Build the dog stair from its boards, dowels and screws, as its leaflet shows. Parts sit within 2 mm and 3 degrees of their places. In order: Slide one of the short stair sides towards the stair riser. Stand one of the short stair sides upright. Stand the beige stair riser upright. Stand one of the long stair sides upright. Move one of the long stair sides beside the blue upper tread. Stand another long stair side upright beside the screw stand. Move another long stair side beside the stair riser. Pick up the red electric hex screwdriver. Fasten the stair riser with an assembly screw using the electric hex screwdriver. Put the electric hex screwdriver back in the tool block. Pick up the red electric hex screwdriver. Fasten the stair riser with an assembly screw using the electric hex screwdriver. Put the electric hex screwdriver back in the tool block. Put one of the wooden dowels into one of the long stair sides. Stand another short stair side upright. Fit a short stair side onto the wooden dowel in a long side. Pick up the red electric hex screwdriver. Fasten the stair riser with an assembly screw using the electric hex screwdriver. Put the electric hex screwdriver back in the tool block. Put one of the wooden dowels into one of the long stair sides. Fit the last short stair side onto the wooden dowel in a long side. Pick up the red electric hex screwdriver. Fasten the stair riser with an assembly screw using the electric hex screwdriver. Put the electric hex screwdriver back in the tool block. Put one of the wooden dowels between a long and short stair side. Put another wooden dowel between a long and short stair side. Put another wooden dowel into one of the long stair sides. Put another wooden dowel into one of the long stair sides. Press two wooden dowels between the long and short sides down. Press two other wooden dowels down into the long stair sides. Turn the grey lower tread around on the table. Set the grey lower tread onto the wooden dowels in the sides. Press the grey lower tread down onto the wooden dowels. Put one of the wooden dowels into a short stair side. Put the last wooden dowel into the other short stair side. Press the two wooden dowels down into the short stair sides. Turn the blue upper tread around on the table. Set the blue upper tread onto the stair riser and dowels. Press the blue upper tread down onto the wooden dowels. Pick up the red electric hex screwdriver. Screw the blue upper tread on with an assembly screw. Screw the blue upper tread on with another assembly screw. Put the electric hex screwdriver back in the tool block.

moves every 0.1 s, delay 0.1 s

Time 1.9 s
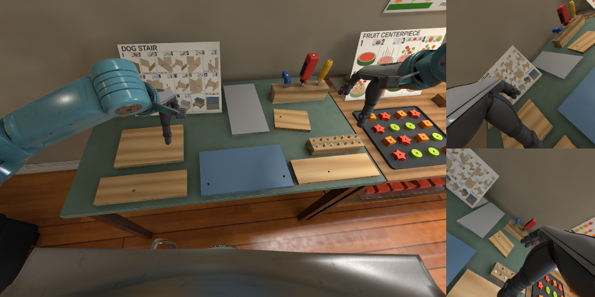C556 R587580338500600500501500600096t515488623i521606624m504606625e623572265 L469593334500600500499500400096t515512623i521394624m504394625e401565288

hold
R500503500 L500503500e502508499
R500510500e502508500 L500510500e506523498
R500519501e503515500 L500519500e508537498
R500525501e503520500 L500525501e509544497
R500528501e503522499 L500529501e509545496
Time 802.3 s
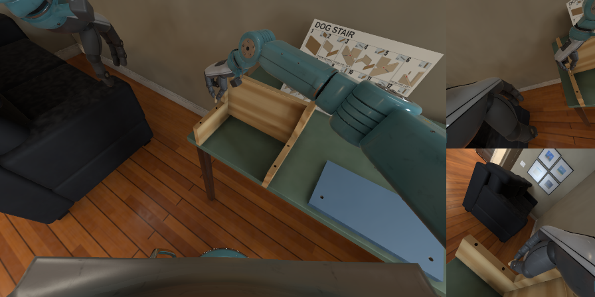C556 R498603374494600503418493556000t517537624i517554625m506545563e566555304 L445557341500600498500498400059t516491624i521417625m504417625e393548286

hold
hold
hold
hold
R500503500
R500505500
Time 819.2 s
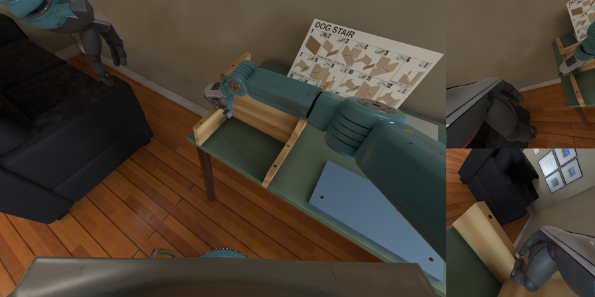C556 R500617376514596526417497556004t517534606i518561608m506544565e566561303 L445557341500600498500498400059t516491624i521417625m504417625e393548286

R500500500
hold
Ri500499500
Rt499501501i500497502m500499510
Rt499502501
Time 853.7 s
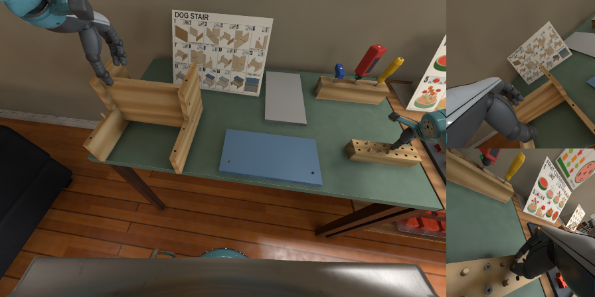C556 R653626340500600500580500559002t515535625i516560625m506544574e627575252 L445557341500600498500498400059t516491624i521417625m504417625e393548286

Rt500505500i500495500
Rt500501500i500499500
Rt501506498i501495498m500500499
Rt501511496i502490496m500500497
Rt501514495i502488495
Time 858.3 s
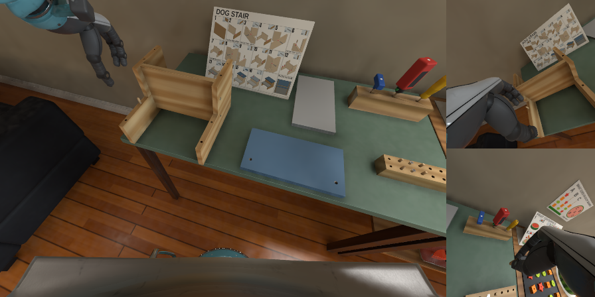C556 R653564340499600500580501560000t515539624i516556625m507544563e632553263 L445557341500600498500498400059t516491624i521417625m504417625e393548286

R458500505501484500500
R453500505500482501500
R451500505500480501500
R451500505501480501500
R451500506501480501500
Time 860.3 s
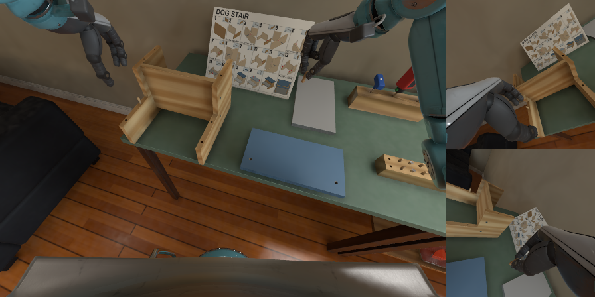C556 R551564351496600503453496588000t515539624i516556625m507544563e603564290 L445557341499600498500498400059t516491624i521417625m504417625e393548286

R451500505501481501500
R451500505501480501500
R451500505501480500500
R451500506501481500500
R451500506501481501500
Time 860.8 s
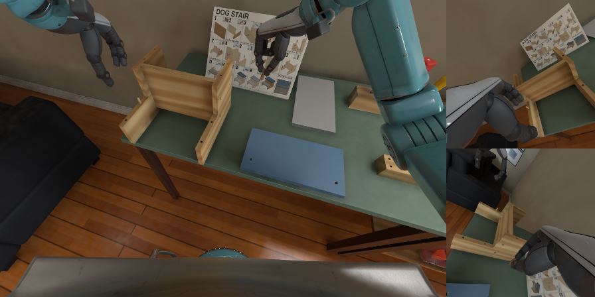C556 R525564353495600502425495566000t516539625i516556625m507545562e587561299 L445557341499600498500498400059t516491624i521417625m504417625e393548286

R451500505501481501500
R451500505501480501500
R452502505501481501500
R457513505501483500500
R464526504501486500500
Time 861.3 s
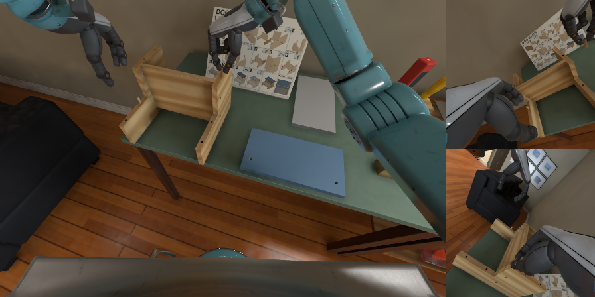C556 R502565356493600501408494539000t516539625i516556625m507545562e572556304 L445557341499600498500498400059t516491624i521417625m504417625e393548286

R479541503501491501500
R492551501
R500555500
R501553500
R500547500
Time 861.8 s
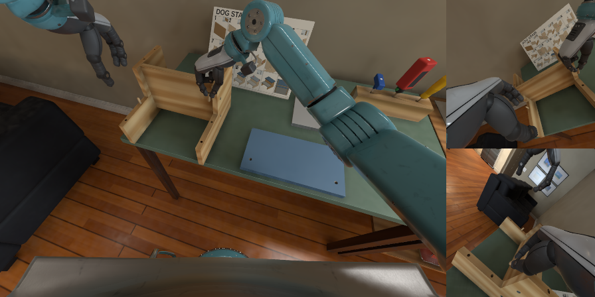C556 R495588357493600501405493529000t516539625i516556625m507545562e565564301 L445557341499600498500498400059t516491624i521417625m504417625e393548286

R500541500
R500531500
R500523499
R500512500
hold
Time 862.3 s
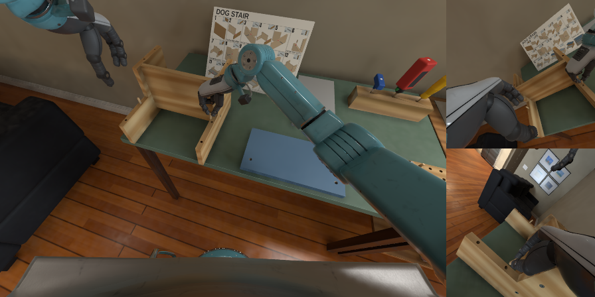C556 R495605356493600501405493529000t516539625i516556625m507545562e565573297 L445557341500600498500498400059t516491624i521417625m504417625e393548286

R500500500
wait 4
R501500500
hold
R501500500
hold
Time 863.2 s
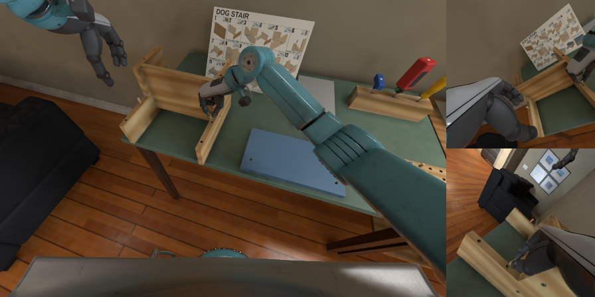C556 R495606356493600501405493529000t516539625i516556625m507545562e565573297 L445557341500600498500498400059t516491624i521417625m504417625e393548286

Rt501513495
hold
R500502500500500499500
R500505500501500498500
R499507500501500498500
R499507500
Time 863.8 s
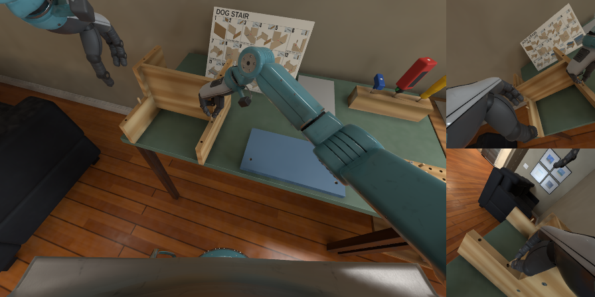C556 R495607357494600501405494529000t515539624i516556625m507545562e565574297 L445557341500600498500498400059t516491624i521417625m504417625e393548286

R500506500500500499500
R500503500
hold
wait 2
R500501501
R500502501
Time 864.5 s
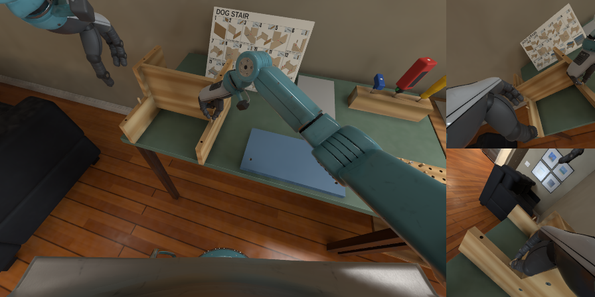C556 R495609357496600502404495529000t515539624i516556625m507545562e564574297 L445557341500600498500498400059t516491624i521417625m504417625e393548286

R500503500
R500504500
R500504500
R500504500
R500504500
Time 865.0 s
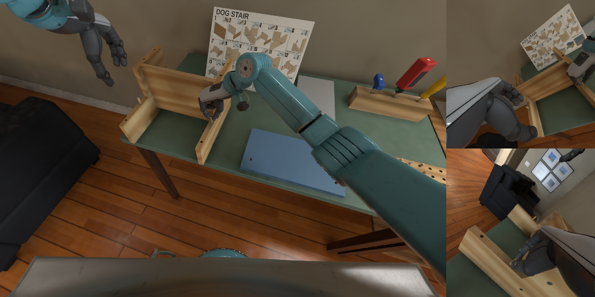C556 R495610357495600502405495529000t515539624i516556625m507545562e564574297 L445557341499600499500499400059t516491624i521417625m504417625e393548286

hold
hold
R500504500
hold
hold
R500500500
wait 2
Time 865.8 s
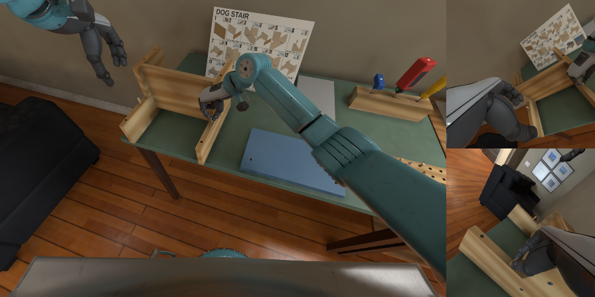C556 R495610357495600502405495529000t515539624i516556625m507545562e564574296 L445557341500600498500498400059t516491624i521417625m504417625e393548286

hold
Rt501511496i502490496
Rt501505499i501496499
Rt500499500i500501500
Rt500499500
Rt500498500i499502500
Rt500498500i499502500
Rt500495500i499504500m500500501
Rt500492500i499507500m500500502
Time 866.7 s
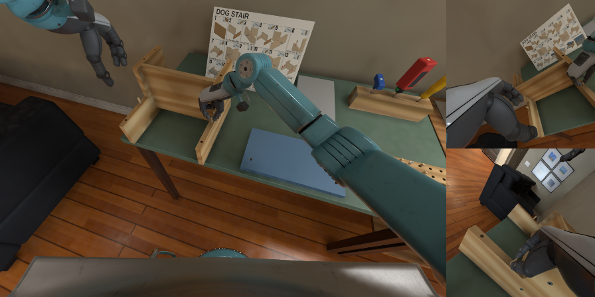C556 R495610357496600502405495529001t515536625i516559625m507545562e564574296 L445557341500600498500498400059t516491624i521417625m504417625e393548286

Ri499505500m500499507
Ri500503500m500499504
Ri500501500m499499507
Rm499501504
hold
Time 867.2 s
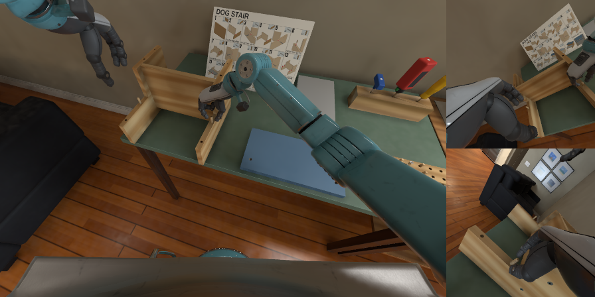C556 R495610357496600502405495529011t515528625i515565625m507544568e564574296 L445557341500600498500498400059t516491624i521417625m504417625e393548286

Rm500500502
Rm500500502
hold
Rm500500502
hold
R500498500m500499501
R500492500
R500484500
